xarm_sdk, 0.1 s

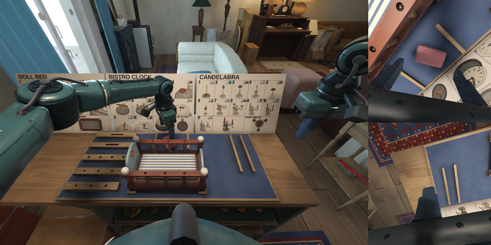R 400 -332 265, 0 0 -100, 2 100 0, 0. L 578 75 111, 0 0 -100, 88 47 -1, 92. Base. Head 0 41. Camera 114 0 559, 75 0 -66, 0 -100 0
right.set_servo_cartesian([399.5, -332.1, 265.1, -179.9, -0.2, 179.0])
right.set_gripper_position(0)
left.set_servo_cartesian([578.3, 75.2, 110.8, -179.7, 0.0, 118.2])
left.set_gripper_position(711)
base.move(0.0, 0.0, 0.0)
head.move(0.0, 41.3)

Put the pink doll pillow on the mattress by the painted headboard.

right.set_servo_cartesian([399.4, -331.9, 265.1, -179.9, -0.2, 179.0])
left.set_servo_cartesian([584.2, 73.2, 69.8, -180.2, 0.3, 116.8])
base.move(0.1, 0.0, 0.0)
head.move(-0.2, 41.2)
